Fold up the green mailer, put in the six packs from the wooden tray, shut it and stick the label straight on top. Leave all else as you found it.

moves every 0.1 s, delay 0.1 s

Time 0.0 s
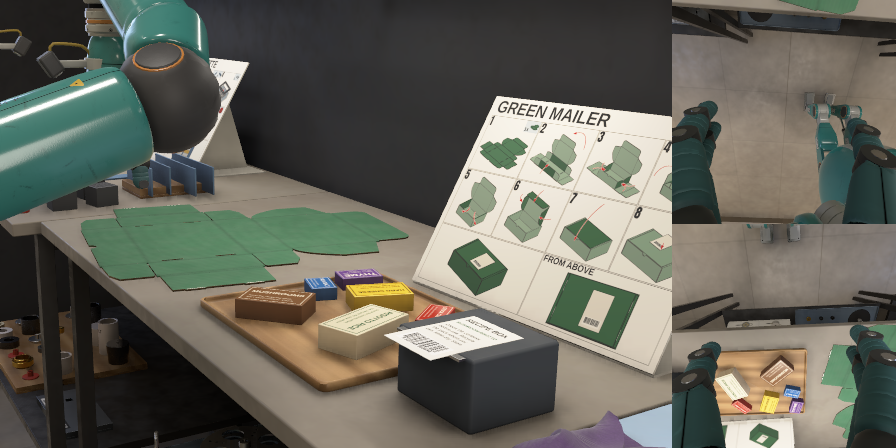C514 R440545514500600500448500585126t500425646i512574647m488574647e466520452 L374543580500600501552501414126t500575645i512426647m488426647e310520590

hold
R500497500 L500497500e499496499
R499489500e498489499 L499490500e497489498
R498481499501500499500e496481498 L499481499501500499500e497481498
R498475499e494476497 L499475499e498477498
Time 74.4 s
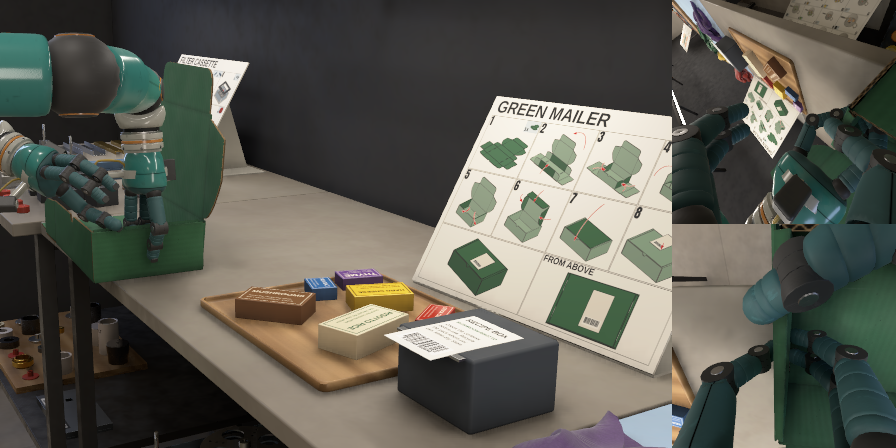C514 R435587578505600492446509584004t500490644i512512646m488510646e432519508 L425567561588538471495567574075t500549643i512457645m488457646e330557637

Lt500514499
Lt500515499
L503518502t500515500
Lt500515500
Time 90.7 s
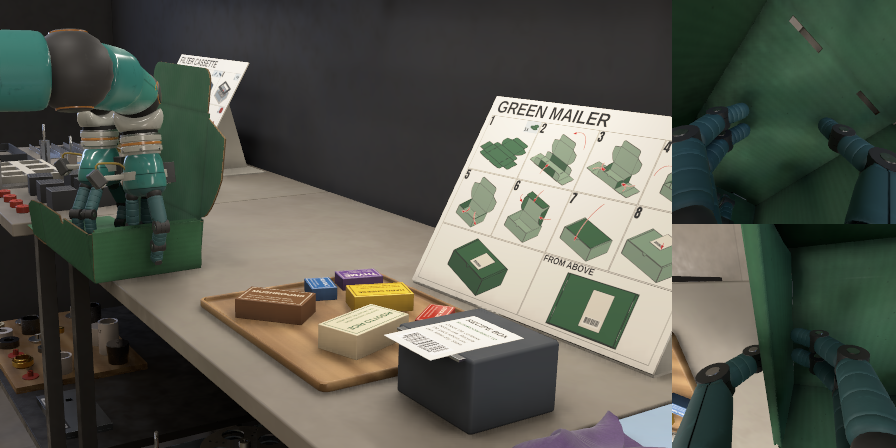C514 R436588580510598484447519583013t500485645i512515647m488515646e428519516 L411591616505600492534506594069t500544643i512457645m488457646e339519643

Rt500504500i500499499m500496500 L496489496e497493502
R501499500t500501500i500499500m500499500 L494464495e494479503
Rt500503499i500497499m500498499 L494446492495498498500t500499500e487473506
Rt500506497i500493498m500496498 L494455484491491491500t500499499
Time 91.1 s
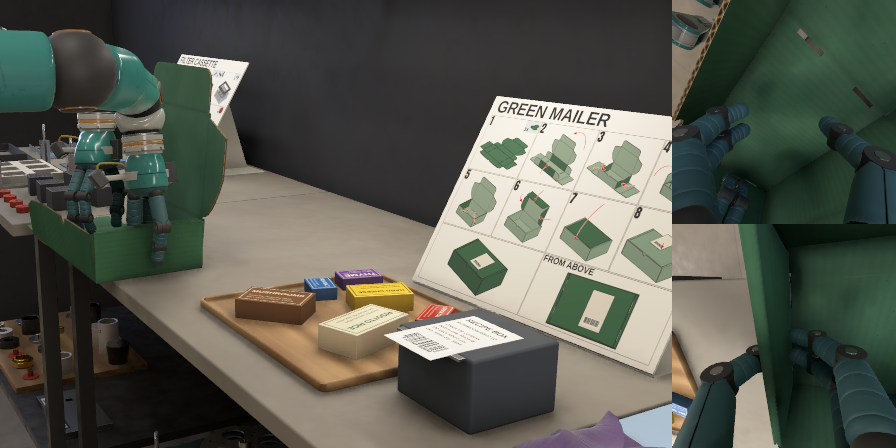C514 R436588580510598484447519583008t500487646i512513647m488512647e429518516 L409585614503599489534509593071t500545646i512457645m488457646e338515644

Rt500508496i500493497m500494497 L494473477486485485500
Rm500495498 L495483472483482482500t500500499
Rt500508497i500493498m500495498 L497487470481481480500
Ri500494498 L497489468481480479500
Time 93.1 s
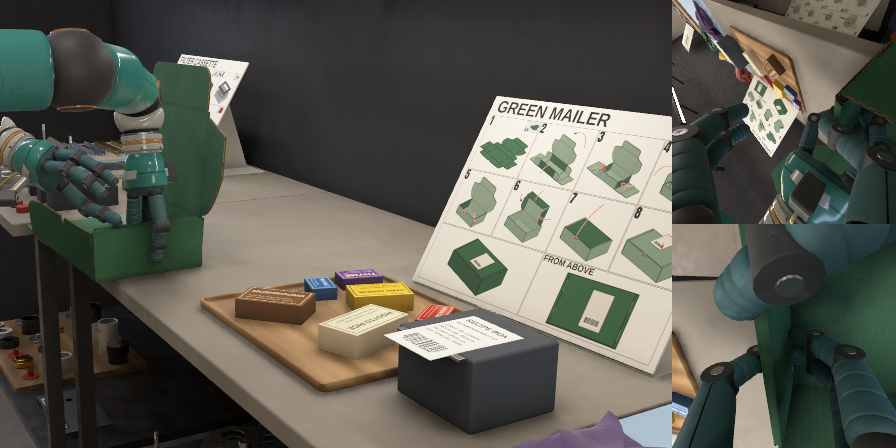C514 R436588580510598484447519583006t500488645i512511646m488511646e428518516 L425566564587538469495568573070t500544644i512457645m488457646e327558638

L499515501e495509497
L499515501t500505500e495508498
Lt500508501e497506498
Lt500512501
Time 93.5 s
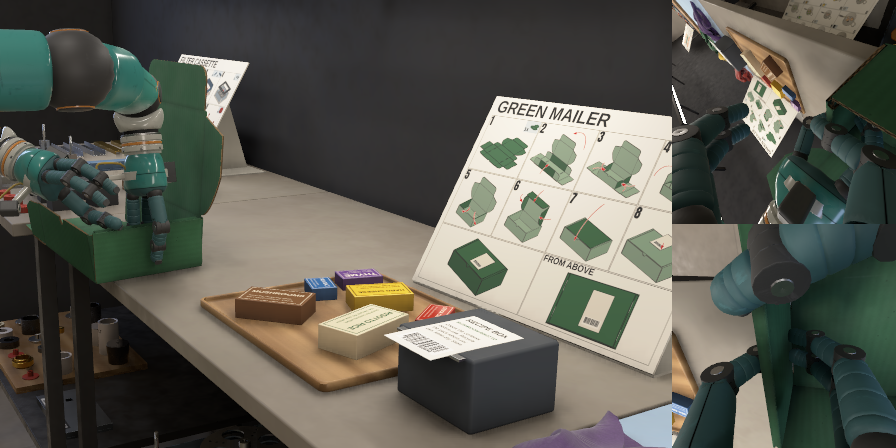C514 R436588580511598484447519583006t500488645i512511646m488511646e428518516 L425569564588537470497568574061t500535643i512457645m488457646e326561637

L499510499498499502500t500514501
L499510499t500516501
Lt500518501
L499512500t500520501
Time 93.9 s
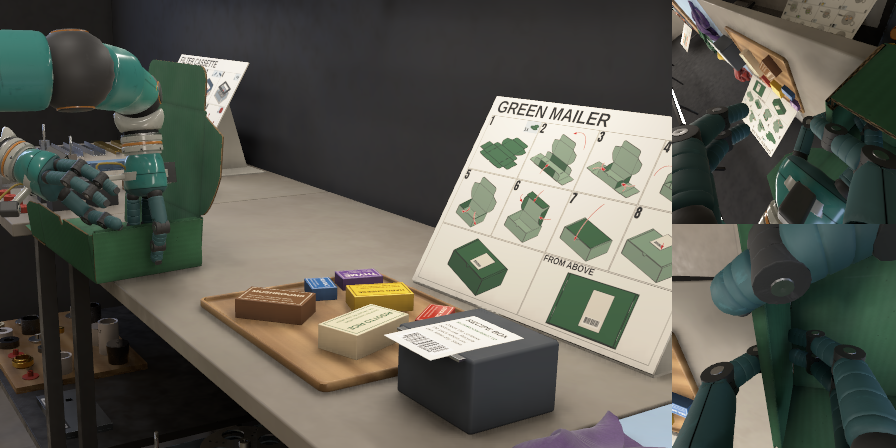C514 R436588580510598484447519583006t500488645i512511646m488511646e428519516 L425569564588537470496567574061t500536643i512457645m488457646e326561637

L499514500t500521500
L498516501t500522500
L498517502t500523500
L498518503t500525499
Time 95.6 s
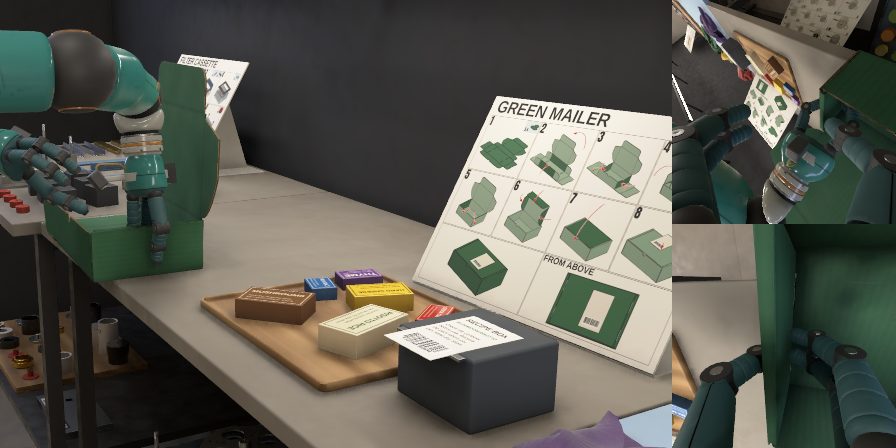C514 R436589580510598484448519583007t500488645i512513647m488512646e429519515 L412562567588538470496567574074t500550643i512460643m488460643e314554646

R500495500502499502500t500499500i500501500m500502500 L482500553517514509500t500497493i500501493m500500493
R500488500502500501500t500495500i500505500m500505500 L488502554517514508500t500501493i500499493m500499493
R500483500503500501500t500485500i500513499m500511500 L491501551515514507500t500498494i500500496m500500496
R500480499503500502500t500488500i500511499m500510500 L492501547514512507500t500497495e482454499
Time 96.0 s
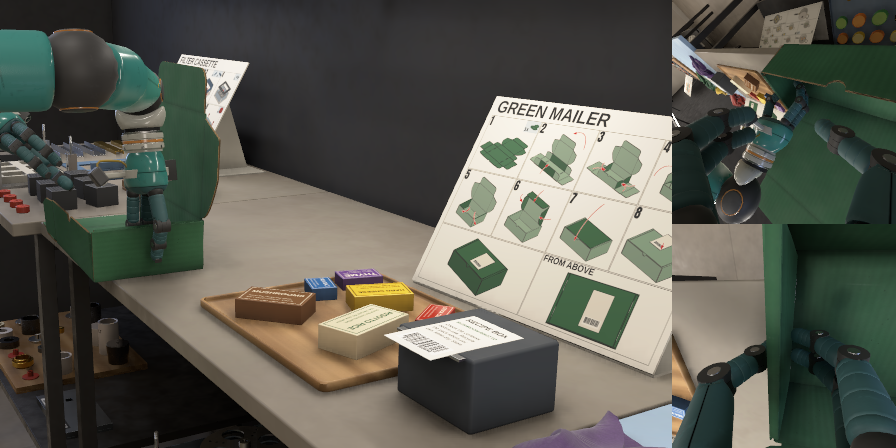C514 R436587580508599487446515583013t500485645i512516647m488515646e430518513 L400562592576556466505547588057t500539639i512465637m488465637e296522657

R501477499503500503500t500496500i500503500m500503500 L492501546514512507500i500501498m500501498
R501475499503500503500t500496500i500504500m500506500 L490502549516514507500t500498496
R500474500503499502500i500502500m500504500 L489503552517515508500t500499503i500503499m500503499
R499481502502492502500t500494500i500506500m500507500 L490503556518516508500t500500501i500501498m500501498
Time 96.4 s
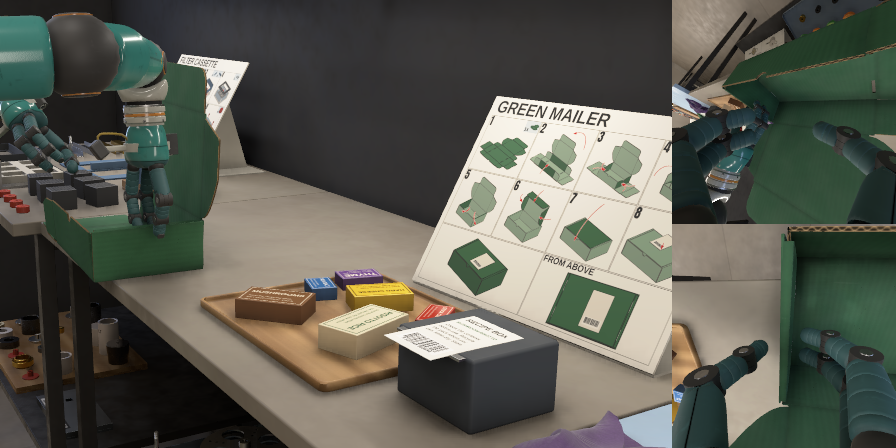C514 R436576579505600492446509584032t500475645i512525646m488524646e431513509 L396562614564570468519527595053t500536633i512466634m488466634e289508656

R497492503501481502500t500498500i500502500m500503500 L492505561519517508500t500498499i500500499m500500499
R496499503500475502500t500494500i500506500m500506500 L498510563513515506500t500496498i500502499m500502499
R496499504500473502500t500497500i500503500m500502500 L505514561505512503500t500498496i500501498m500501498e518512502
R496499504500473502500t500494500i500506500m500506500 L518516545501508501500t500499499i500501500m500501500e529515502
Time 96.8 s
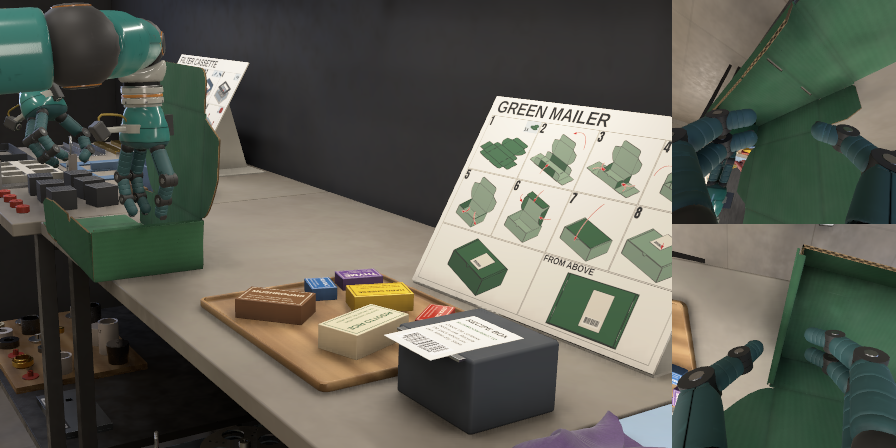C514 R435571580504600496427506568043t500469645i512529646m488530646e432511508 L393564641549583473539507592049t500534633i512468632m488467633e290509656

R496500504500473501500t500498500i500502500m500502500e500498501 L532516525500504500500t500502499i500499499m500500499e538517500
R496501503500473501500t500494500i500506500m500506500e499498502 L542516507t500499500i500501500m500501500e545517497
R496498504501473502500t500498500i500502500m500502500 L547513497t500495499i500504499m500504499e546513493
R495499504501473502500t500494500i500507500m500507500 L534510495t500500499i500499500m500499500
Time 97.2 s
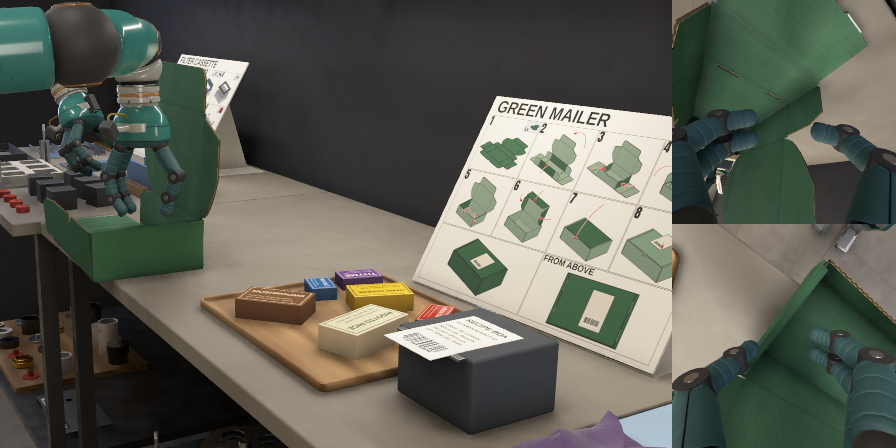C514 R434571582504600497407505538051t500465645i512533646m488534646e431511509 L403570654546583469546507588048t500533631i512468631m488468632e306516656

R496500504500473502500t500498500i500502500m500502500 L514506497t500500498i500500499m500500499
R496498504500473501500t500493500i500507500m500507500 Lt500501499i500499500
R495499504500474501500t500498500i500502500m500502500 L500500500
R496500504500474502500t500493500i500507500m500507500 L500501500
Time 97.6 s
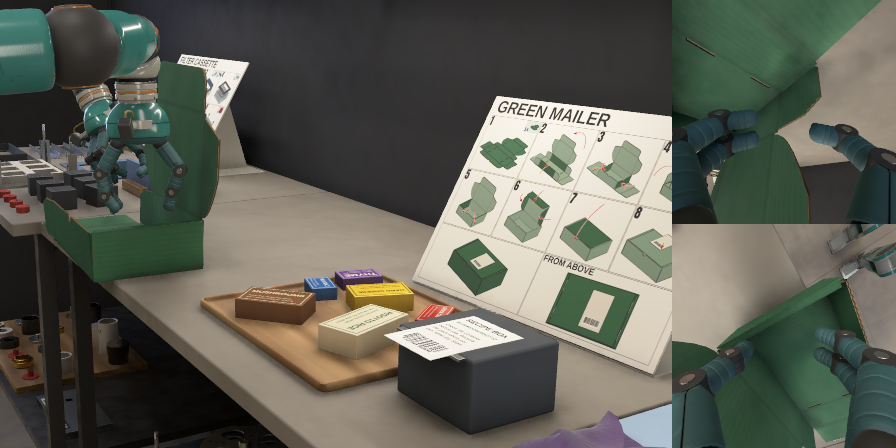C514 R431570584502600499400502492062t500460645i512539646m488539646e431512510 L414573653546584470546507589045t500532630i512469631m488470631e315518654

R497499504501473502500
R497499502501481501500
R498501501500492500500
R500515500e500504501
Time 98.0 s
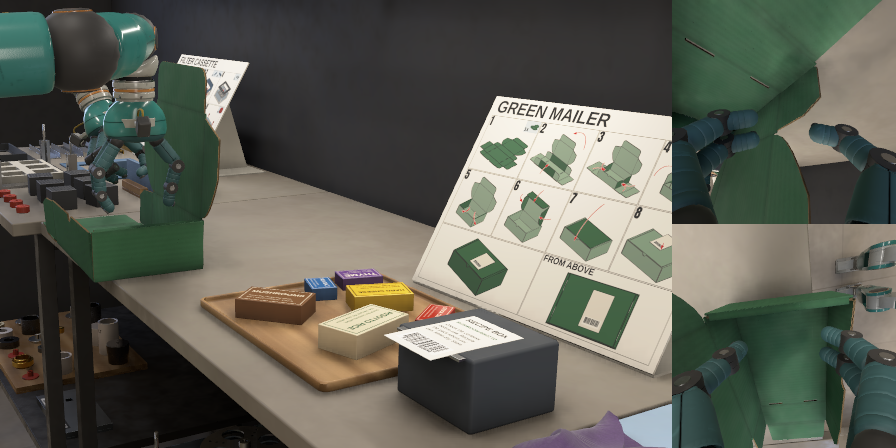C514 R430569585500600500410500457075t500453645i512545646m488545647e431512511 L414573653546584470546506589045t500532630i512469631m488470630e315518654

R501533499e500514500
R501543499e500522499
R501544499e500522500
R500535498
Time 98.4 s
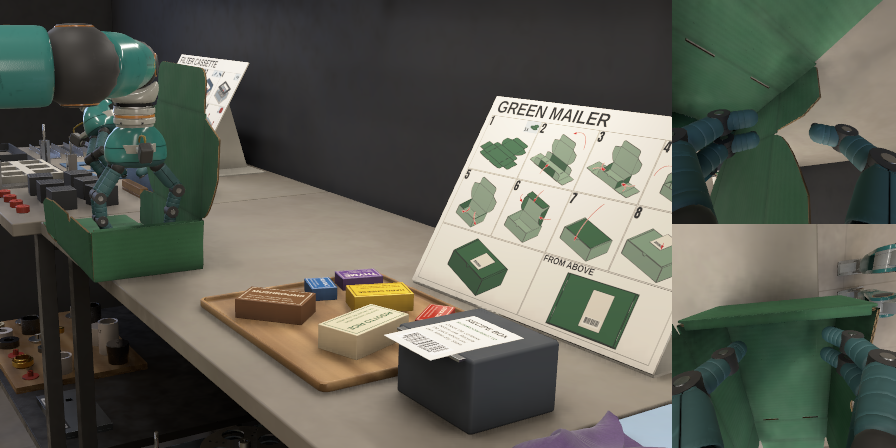C514 R430581585500600500410500456076t500453645i512546646m488546646e431518511 L414573653546584470546506589045t500532630i512469631m488470630e315518654

R500521499
R501512499
R500512499
R500509499
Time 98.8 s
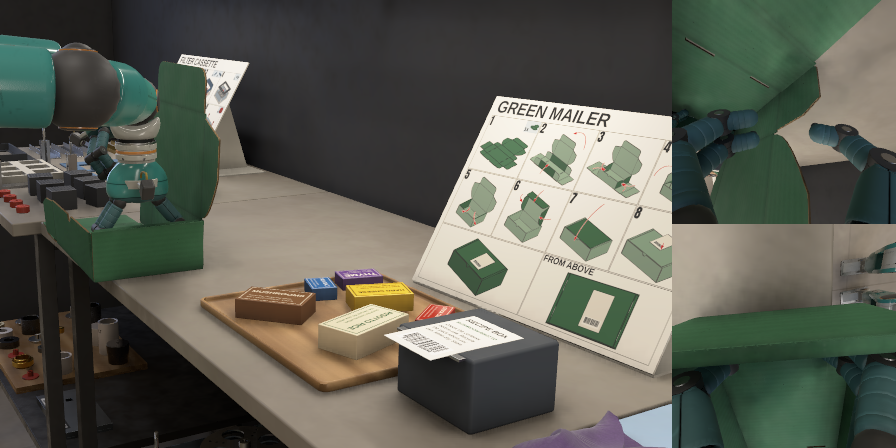C514 R430591585500600500410500456076t500453645i512546646m488546646e431524511 L414573653546584470546506589045t500532630i512469631m488470630e315518654

R500509499
Rt500500501
hold
Ri500501501m500501501
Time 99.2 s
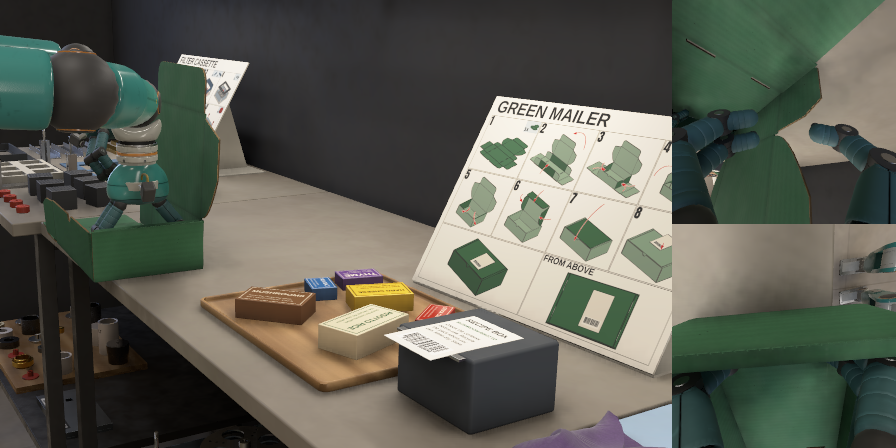C514 R430592585499600500410499456076t500453645i512546646m488546646e430524511 L414574652546584470546506589045t500532630i512469631m488470630e315518654

hold
hold
L502498502
Ri500501501m500501501 L502497502
Ri500501502m500501502
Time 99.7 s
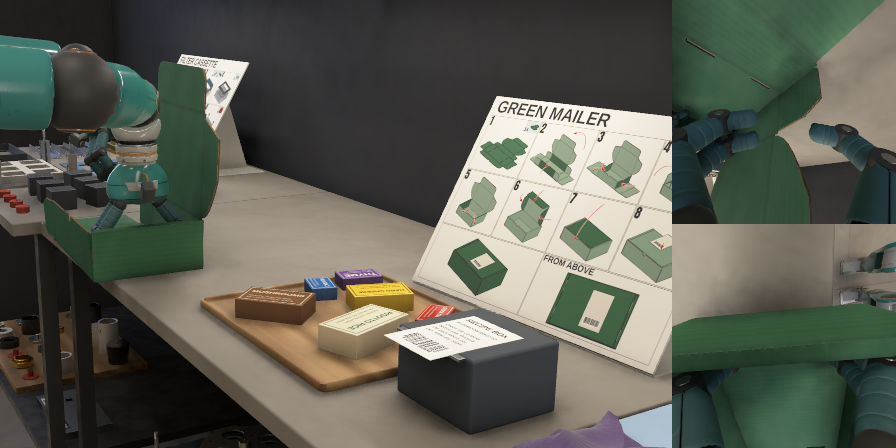C514 R430592585500600500410500456076t500453646i512546646m488546646e431524511 L414574652546584470546507589045t500532630i512469631m488470630e315518654

hold
L501500501
R500510499 L501500502500499500500t500498500i500502500m500502500
L499502512501488504500t500496499i500502499
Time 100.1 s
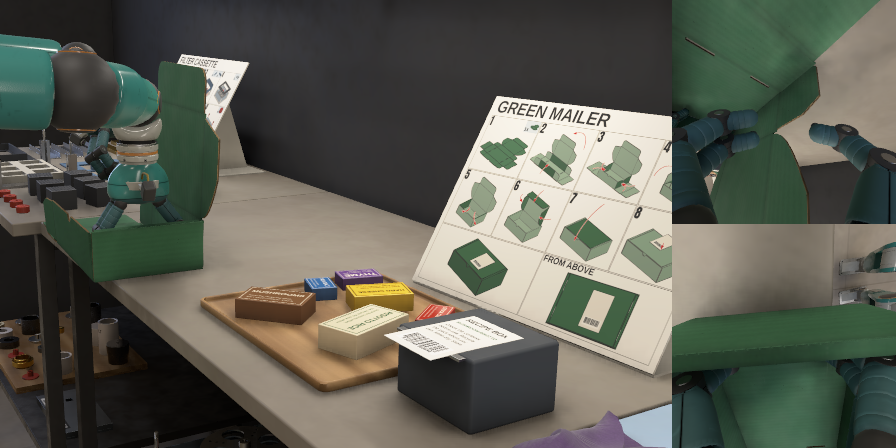C514 R430592585499600500410499456075t500453646i512546647m488546647e431524511 L414573653546584470546506589045t500532630i512469631m488470630e315518654

Rt500499500 L497505524503474508500t500496500i500503500m500502500
Ri500501500 L497505529504468509500t500498500i500502500
Rm500501500 L497505529504468509500t500496499i500504499m500504499
L497506530504468510500t500501500i500501500m500501500e511487496
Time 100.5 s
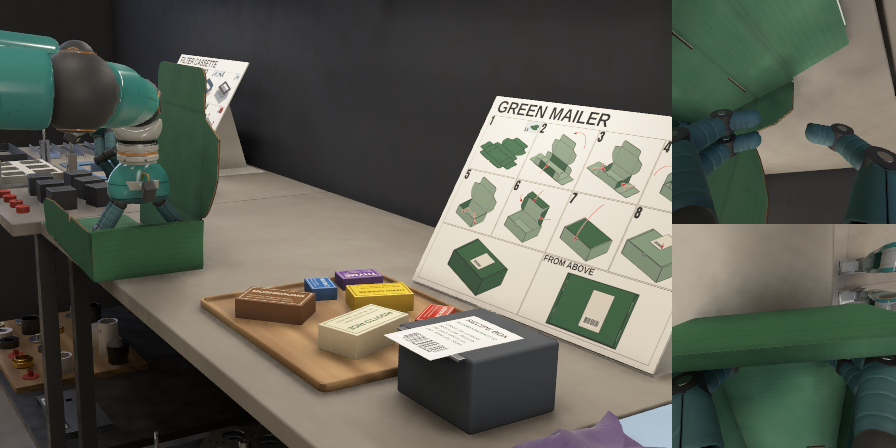C514 R430592585499600500410499456075t500453646i512546647m488546647e430524511 L413575661545588488515506599039t500528629i512472631m488472630e315515654

L498507530504467510500t500497499i500504499m500504499e517489494
L500509528504469509500t500500501i500502501m500502501e522495492
L502514525503472508500t500498500i500502500m500502500e527502490
L507524516502482505500t500493497i500506498m500506498
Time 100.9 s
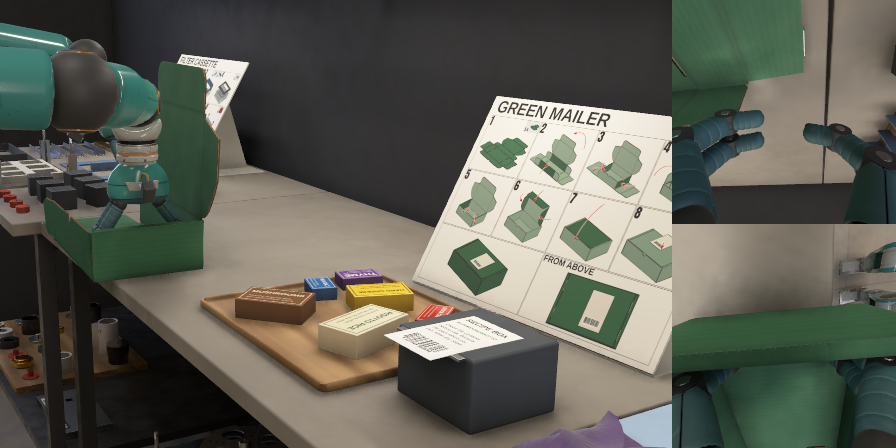C514 R430592585499600500410499456076t500453646i512546647m488546647e430524511 L412578675532594511467500594034t500526629i512475630m488475630e322511651

L512534505t500500499i500501500m500501500
L509533500t500497499i500504499m500504499
L504523499t500502502i500500501m500500501
L501512500i500499501m500499501
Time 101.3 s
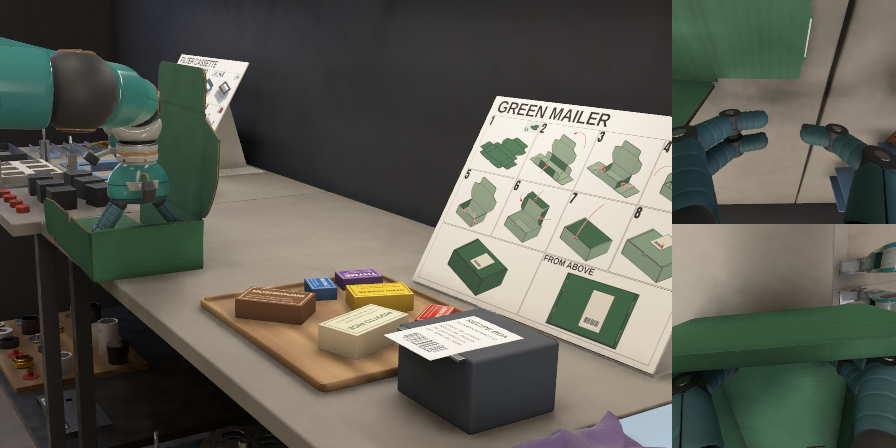C514 R430592585499600500410499456076t500453646i512546647m488546647e430524511 L415590679526595517453497588028t500523628i512478630m488478630e331518648

L501505500
Rt500498500 Li500498501
Ri500502501
hold
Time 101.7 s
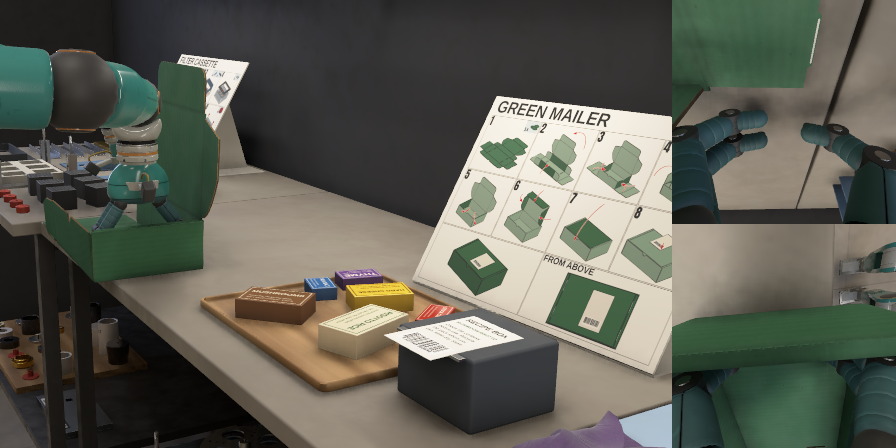C514 R430592585499600500410499456076t500453645i512546647m488546647e430524511 L415593679526595517453497588030t500524629i512477631m488477630e331520647

hold
Ri500502500
L500502500
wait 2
Rm500501501
hold
L501502500
L501505500
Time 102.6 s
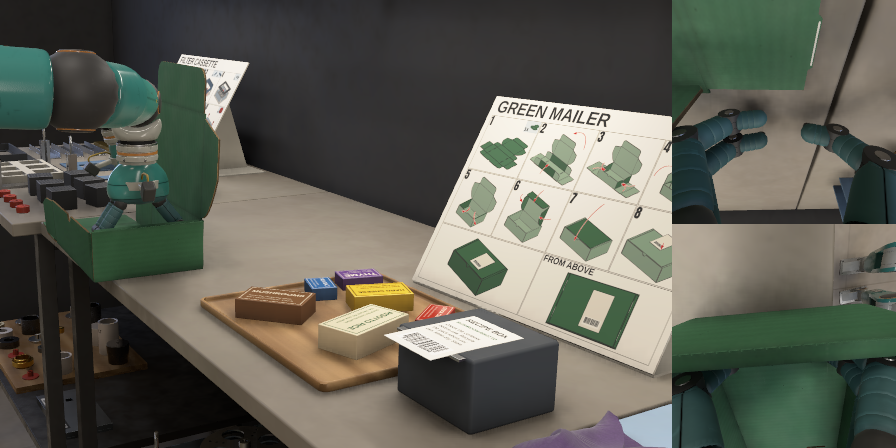C514 R430592585499600500410499456076t500453645i512546646m488546646e430524511 L415594678526595517453497588030t500524629i512477631m488477630e331520647

Ri500502501 L501507501
L501505501
hold
Rt500498500
L500503501
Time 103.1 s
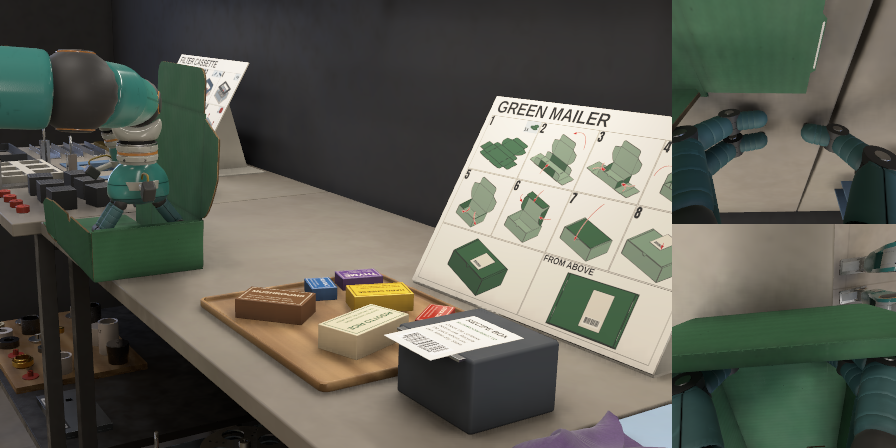C514 R430592585499600500410499456076t500453645i512546647m488546647e430524511 L415595678526595517453497588030t500524629i512477630m488477630e331521647

hold
Rt500498500m500502501
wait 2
L498503500i500499502
L494502498
L490502496
L489503495501499501500i500498502
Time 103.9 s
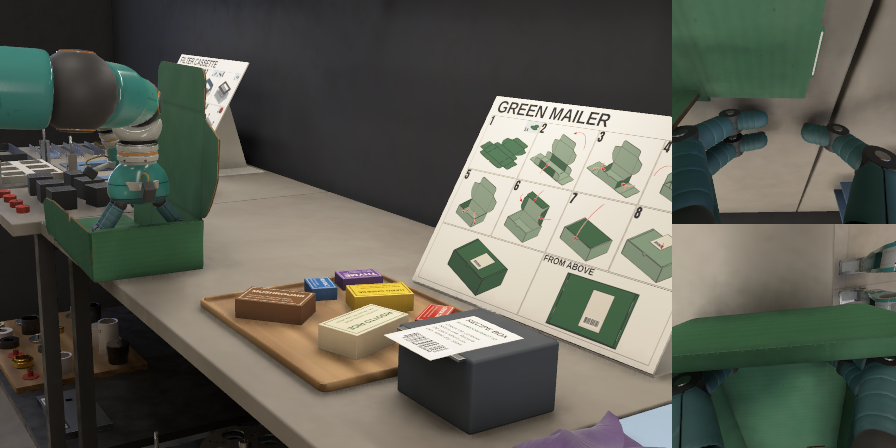C514 R430592585499600500410499456076t500453645i512546647m488546647e430524511 L414595677526595517453497588030t500524629i512478630m488477630e330520648

L489503496
L489503495
Rm500502500 L488503495i500497502
L488503494
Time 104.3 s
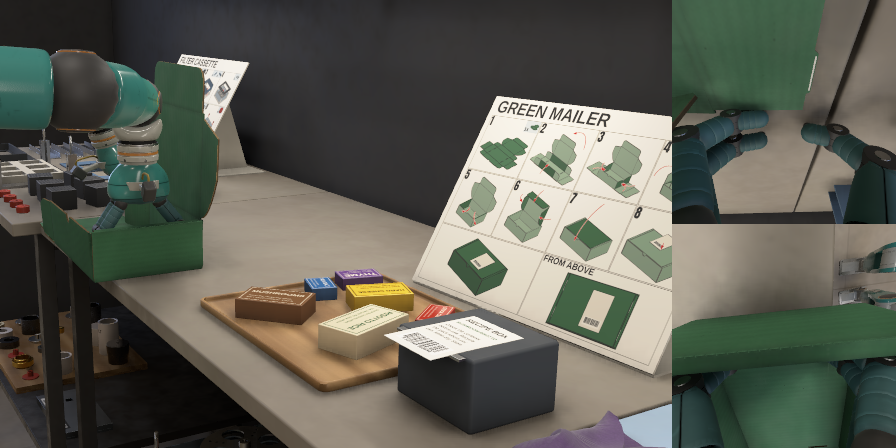C514 R430592585499600500410499456077t500452645i512546647m488547647e430524511 L409595675526595518452496587029t500524629i512479630m488477630e325518650

L488503493
Ri500501500 L489503493
Rt500505500i500496500m500496500 L491503494i500495502
Rt500509500i500493500m500493500 Li500494502
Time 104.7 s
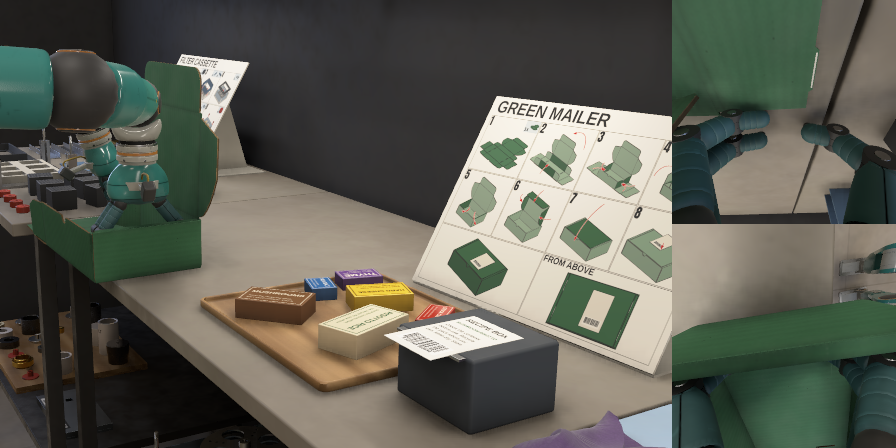C514 R430592585499600500411499455080t500451645i512549646m488549646e430524511 L404595673526595518452496587029t500524629i512479630m488477630e320517652

Rt500512500i500491500m500491500
Rt500510500 Li500494502
Li500493502
Rt500503500i500495501m500495501 L500492499500501500500t500505500i500487502m500495500
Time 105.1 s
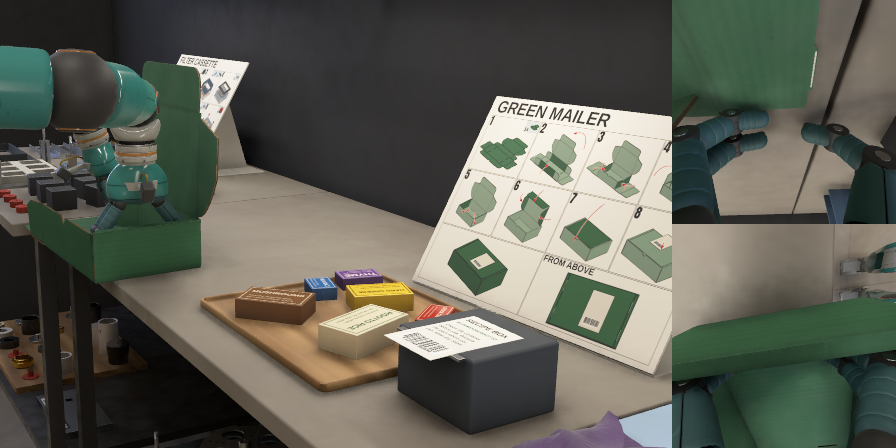C514 R430592585500600500410500456074t500456645i512547646m488547646e430524511 L404595673526595518452496587029t500524629i512479630m488477630e319516653

Rt500501500i500496501m500496501 L500470502499503500500i500486502
Rt500500501i500497501m500497501 L503459501499509497500i500489501m500495500
Rt500499501i500498501m500498501 L507470491498520494500t500502500i500495500
Rt500499500 L510485482497528493500t500502500i500502499m500498500
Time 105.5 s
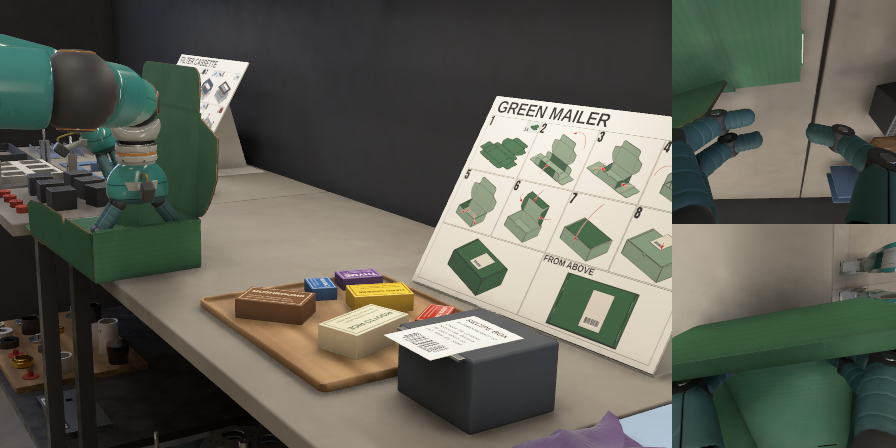C514 R430592585500600500410500456073t500456645i512546646m488546646e430524511 L404584673528595516457498590042t500529629i512466632m488473631e316512653

L511491479496530492500i500506498
Rt500498500i500499500m500499500 L512492478495531491500i500505499m500499500e494505502
L512491478496531491500m500499500
L512491478496530491500t500501500m500499500
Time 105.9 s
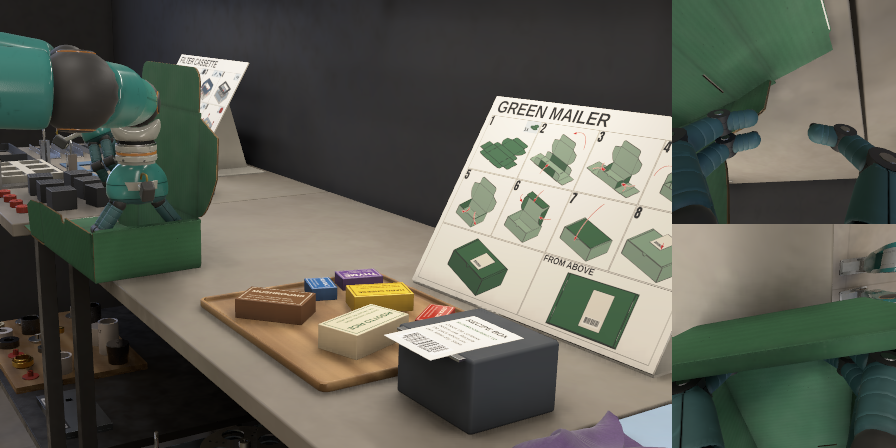C514 R430592585499600500410500456073t500456645i512546646m488546646e430524511 L408578663542591495501505600044t500530629i512469631m488471631e311513655

L512492478496531491500m500499500
L511494482497525493500
L506497491498513496500
hold
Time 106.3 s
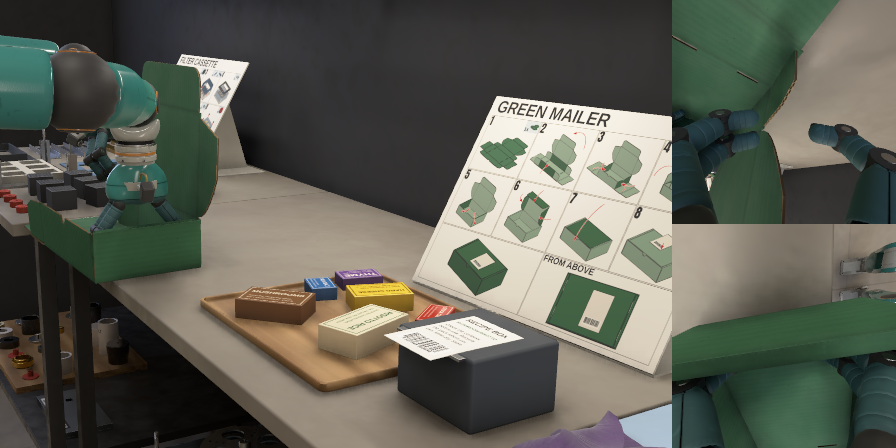C514 R430592585500600500410500456073t500456645i512546646m488546646e431524511 L413574653546584472543507590044t500531629i512470631m488470631e314518654

hold
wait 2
L501502501
L501503502
hold
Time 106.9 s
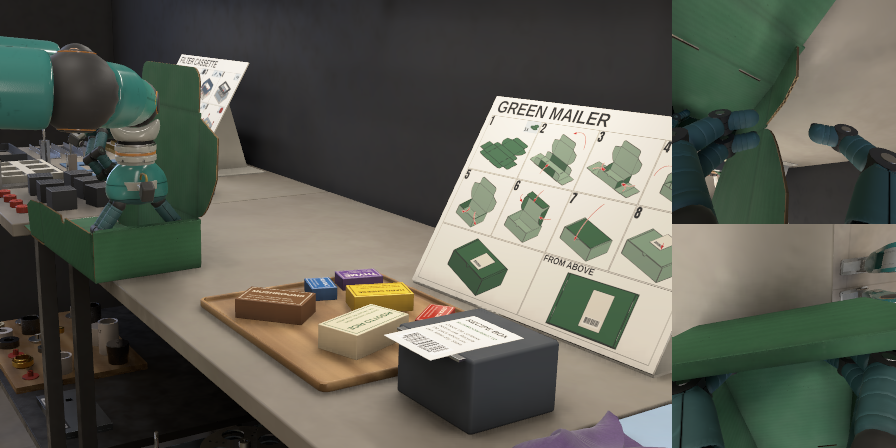C514 R430592585500600500410500456073t500456645i512546646m488546646e430524511 L413574653546583470546507589044t500531629i512470631m488470631e314519654

hold
hold
L501514498
L502528495500499501500
L502533494e503511499
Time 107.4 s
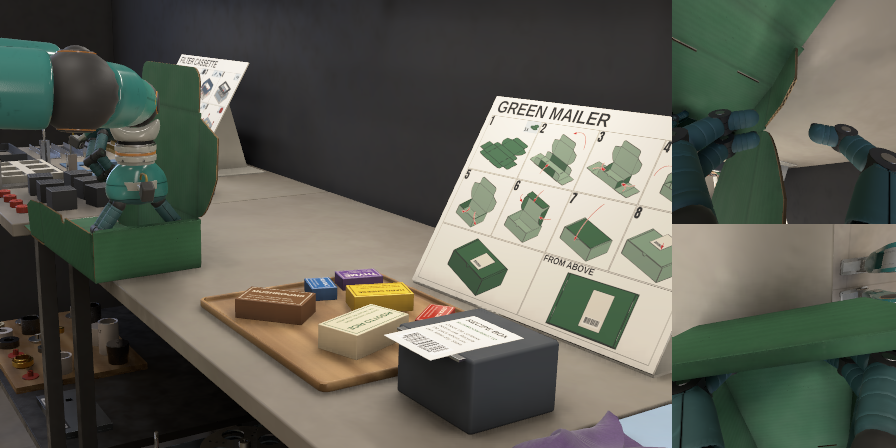C514 R430592585500600500410500456073t500456645i512546646m488546646e430524511 L413576653546583470546507589045t500531629i512470631m488470631e314520654

L500529493500499501500
L488517489499495504500
L477504483497490509500
L478498477497482513500
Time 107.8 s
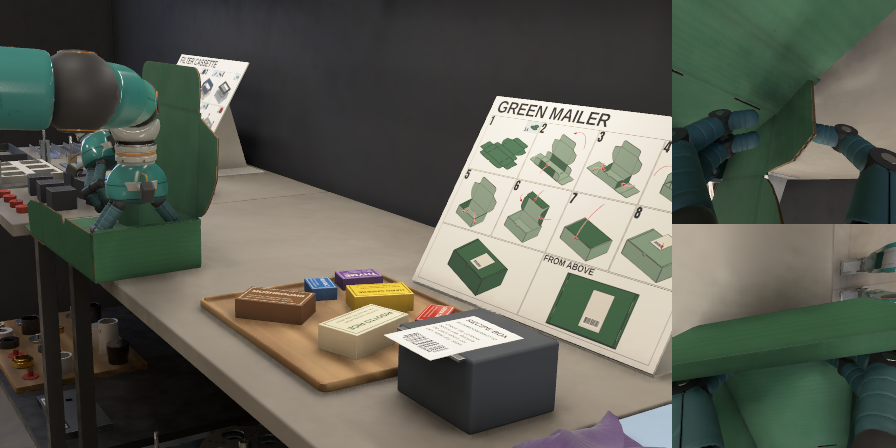C514 R430592585500600500410500456073t500456645i512546646m488546646e431524511 L411588649544585471542509590044t500531629i512470631m488470631e314524654

L488499471498476515500
L499500467497473515500e515481496
L507500465496472514500
L516499467495475511500
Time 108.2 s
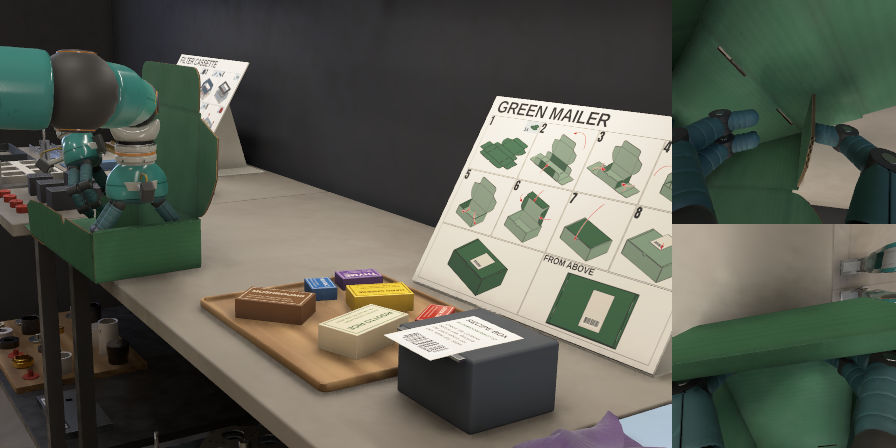C514 R430592585500600500410500456073t500456645i512546646m488546646e431524511 L405587637535592480508519598045t500532630i512470631m488470631e313515654

L523500472494478508500
L526500479494482505500
L527500486496485503500
L527500491497488501500t500499500
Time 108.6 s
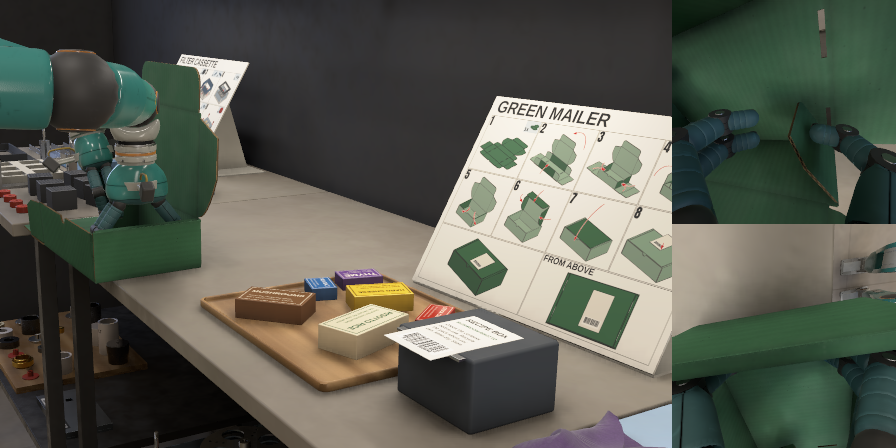C514 R430592585500600500410500456073t500456645i512546646m488546646e430524511 L413587624529594483473525593045t500532630i512470631m488470631e326514650

L525500495498491500500e520500490
L515500498499495500500
L505498500
L496487502500502500500
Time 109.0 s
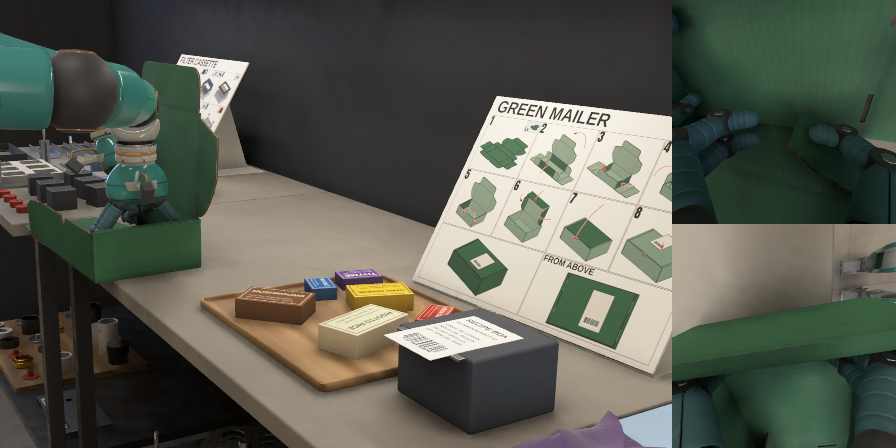C514 R430592585500600500410500456073t500456645i512546646m488546646e431524511 L423586621530594484460528587045t500532630i512470631m488470631e334515646

L491474503500504499500
L489469504501504499500
L486471504502506500500
L472483508503512501500e476486509
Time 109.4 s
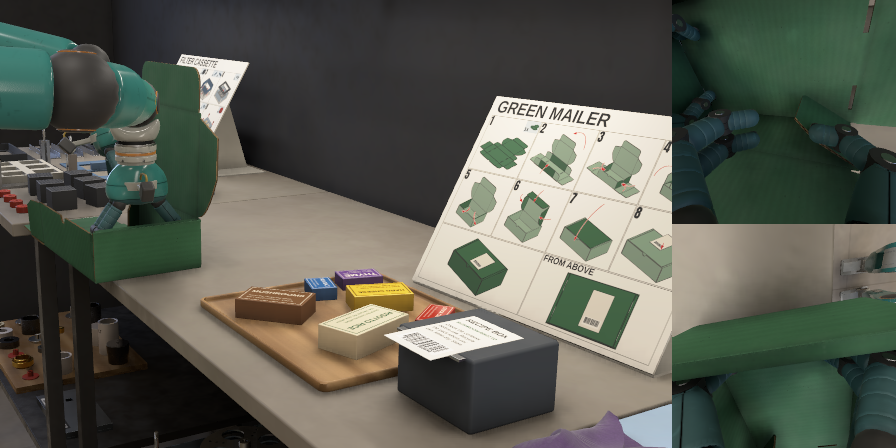C514 R430592585500600500410500456073t500456645i512546646m488546646e431524511 L420578622530594483463528589045t500531630i512470631m488470631e330510648

L456497514505519501500e463490513
L448503517506522501500
L448503516506522501500
L449504515506522501500
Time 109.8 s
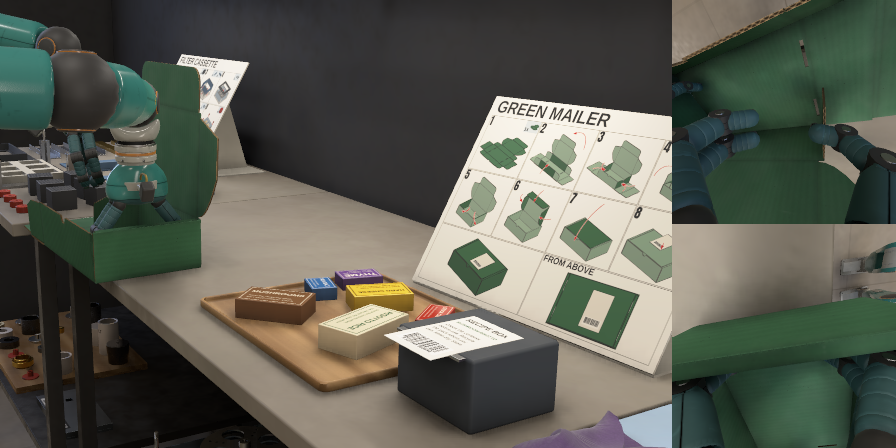C514 R430592585500600500410500456073t500456645i512546646m488546646e431524511 L402572627526595484487520597045t500531630i512470631m488470631e315505653

L448503516507522501500
L448503516507522501500
L453505515506520501500
L474516508503512501500e480498499
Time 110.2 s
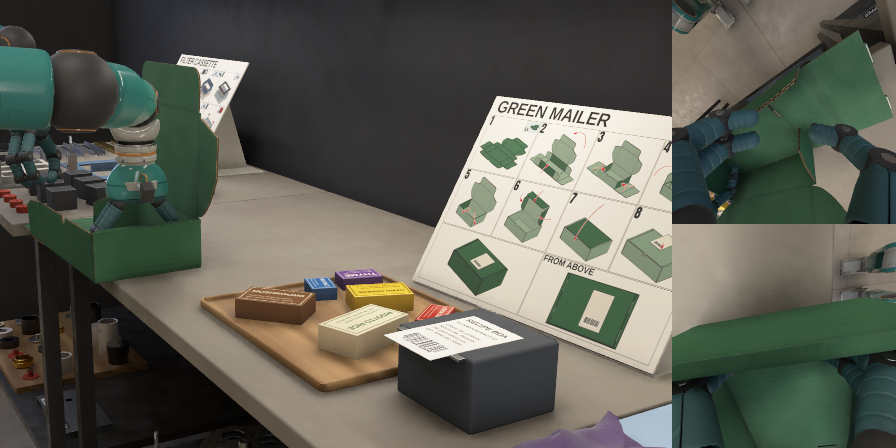C514 R430592585500600500410500456073t500456645i512546646m488546646e431524511 L381573633521597486516511598045t500531630i512470631m488470631e295503655

L496528500
L506533496500501501500
L508532499
L516520511497498499500
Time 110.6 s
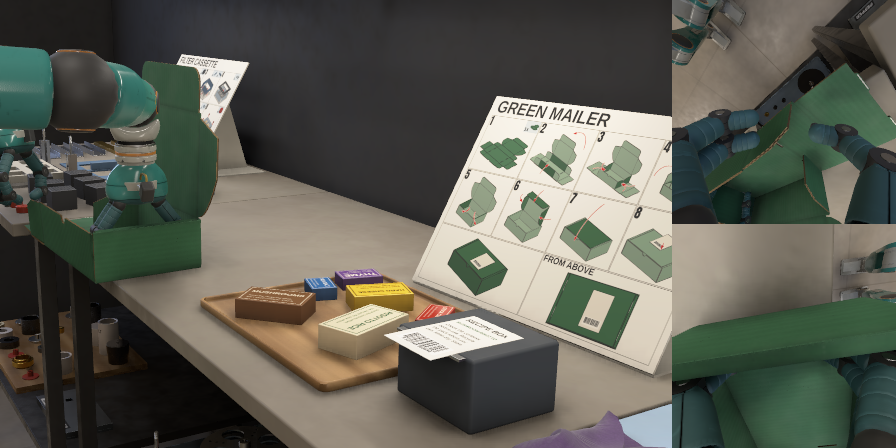C514 R430592585500600500410500456073t500456645i512546646m488546646e430524511 L372584635518598487530507595045t500531630i512470631m488470631e292506656

L524508522494495498500
L531504521491492499500
L535504512490488502500
L537504499489484505500e536510497
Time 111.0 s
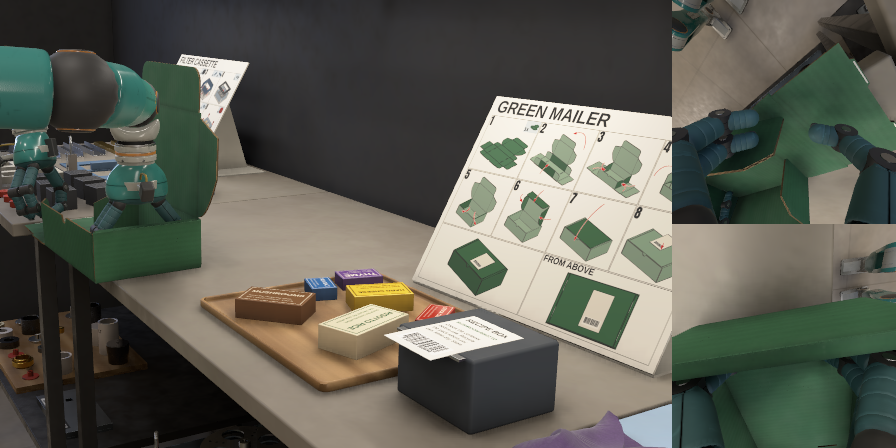C514 R430592585500600500410500456073t500456645i512546646m488546646e430524511 L380589641520596482526512596045t500531630i512470631m488469631e299511656

L535504487490481507500e537507495
L528502476493481507500e529504494
L519501468496483506500e520500495
L510501466497484505500e513496496
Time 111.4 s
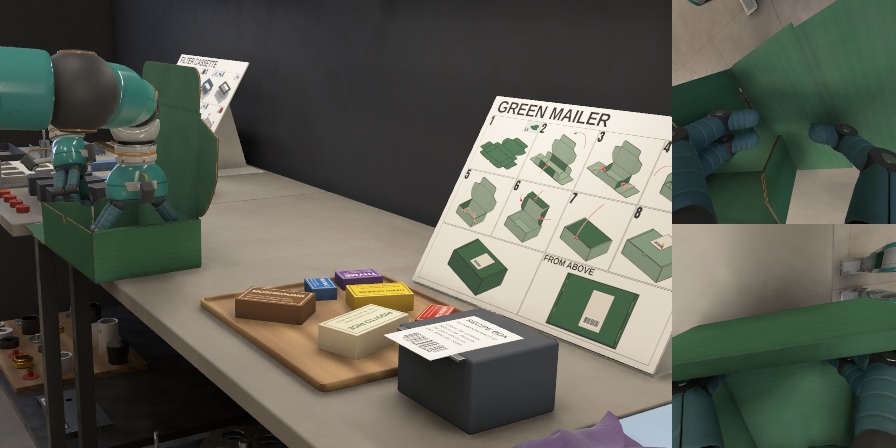C514 R430592585500600500410500456073t500456645i512546646m488546646e431524511 L395591636518594472496529596044t500531630i512470631m488470631e314515654

L502503469498486504500i500499500
L500500482499492502500
L500499494
L501487504500501500500
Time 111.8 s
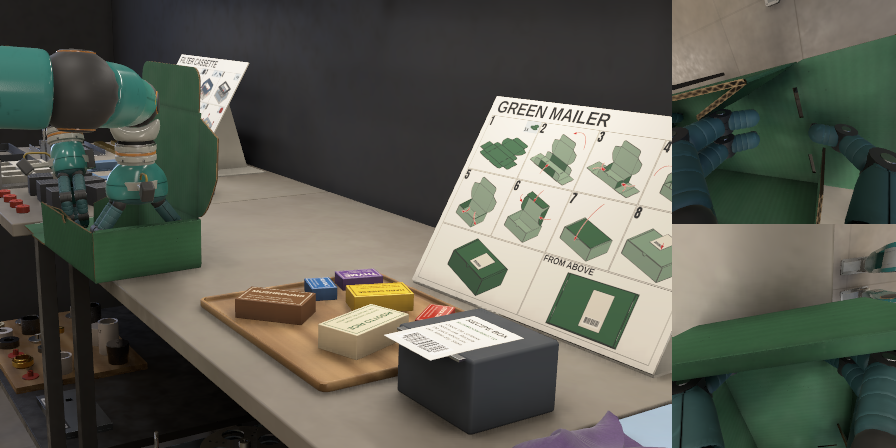C514 R430592585500600500410500456073t500456645i512546646m488546646e430524511 L398591624518594472477532592044t500531630i512470631m488470630e317514653

L501474509500503499500i500499499
L502468510501504498500
L499470509502506498500
L488478507509514496500
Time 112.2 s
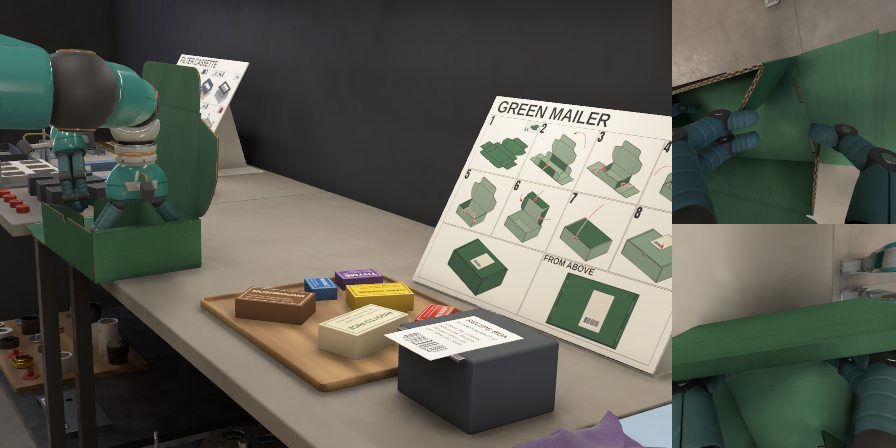C514 R430592585500600500410500456073t500456645i512546646m488546646e430524511 L398581626519594472480532593045t500531630i512470630m488470630e315510653

L476488503517521493500i500500501e475482503
L471492501520525492500e472481502
L470493501520526492500
L470494503520525492500
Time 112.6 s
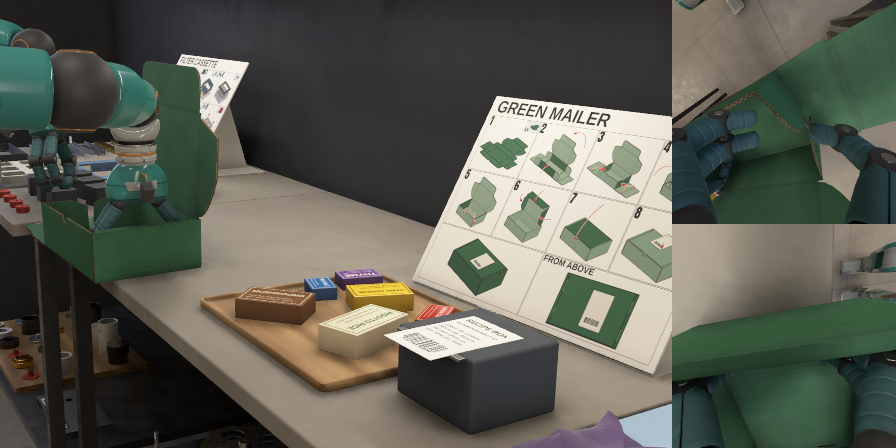C514 R430592585500600500410500456073t500456645i512546646m488546646e430524511 L390574628521596484505515599045t500531630i512469630m488470630e306503654

L470498507520524491500
L473506516518520489500
L476515525516514487500
L478522532514511486500
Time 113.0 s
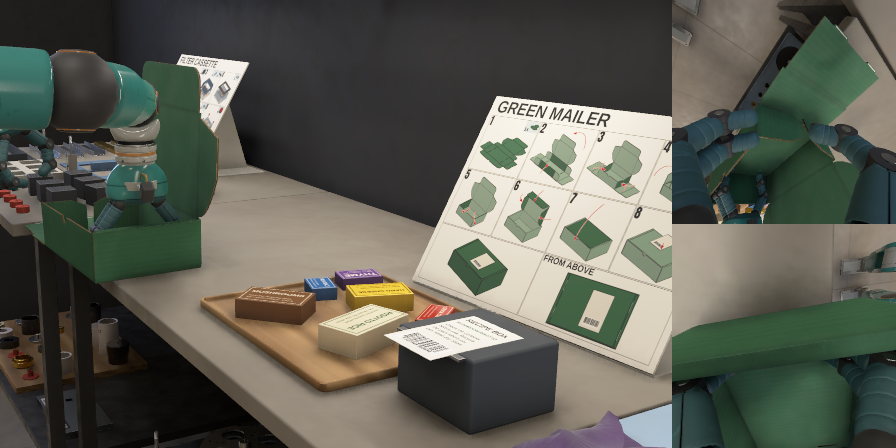C514 R430592585500600500410500456073t500456645i512546646m488546646e430524511 L376573632535593506543478588045t500531630i512469631m488470630e288500654

L480526537514510485500
L481525537513509485500
L482524535512508486500
L488524525508506490500
